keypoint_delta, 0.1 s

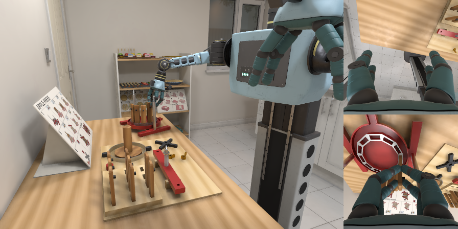R -102 276 1150, -26 95 -19, 60 0 -80, 0, tips 19 -6 131, 19 7 131, -19 10 131, -19 -13 131. L 195 45 326, 0 100 0, -51 0 86, 112, tips 19 66 131, 19 -66 131, -19 -66 131, -19 66 131. Base. Camera 1212, 0 28 96, 100 0 0

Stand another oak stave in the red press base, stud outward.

R500508500t500502499i500497499m500494498r500505498 L500500500 B500500500
